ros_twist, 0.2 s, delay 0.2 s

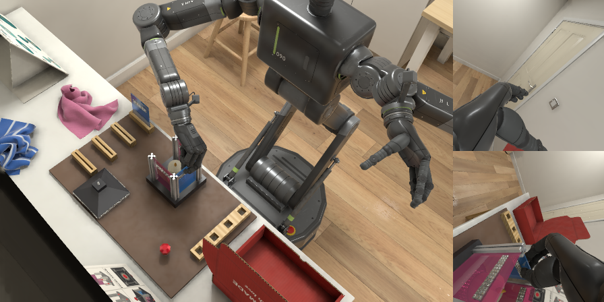R 467 -31 951, 53 13 -84, -16 99 6, 0, tips 16 39 124, 22 55 125, 6 53 126, -10 40 61, -20 37 58. L 366 461 1373, 98 12 -19, 12 -99 4, 96, tips 15 12 123, 21 -106 124, 4 -106 125, -13 -107 122, -28 -104 102. Base. Camera 969 537 2205, -42 -35 -84, -70 71 5

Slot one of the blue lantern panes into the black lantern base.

right_twist: {linear: {x: 0.000, y: 0.000, z: 0.000}, angular: {x: 0.00, y: 0.00, z: 0.00}}
right_gripper: {position: 0.016}
right_thumb: {thumb_x: -0.001, thumb_y: -0.043, thumb_z: 0.000}
right_index: {index_x: 0.000, index_y: 0.038, index_z: -0.001}
right_middle: {middle_x: 0.000, middle_y: 0.050, middle_z: 0.001}
right_ring: {ring_x: 0.001, ring_y: 0.000, ring_z: 0.011}
right_little: {little_x: -0.002, little_y: 0.000, little_z: 0.006}
left_twist: {linear: {x: 0.000, y: 0.000, z: 0.000}, angular: {x: 0.00, y: 0.00, z: 0.00}}
left_gripper: {position: 0.096}
left_thumb: {thumb_x: 0.000, thumb_y: 0.000, thumb_z: 0.000}
left_index: {index_x: 0.000, index_y: 0.000, index_z: 0.000}
left_middle: {middle_x: 0.000, middle_y: 0.000, middle_z: 0.000}
left_ring: {ring_x: 0.000, ring_y: 0.000, ring_z: 0.000}
left_little: {little_x: 0.000, little_y: 0.000, little_z: 0.000}
cmd_vel: {linear: {x: 0.000, y: 0.000}, angular: {z: 0.00}}
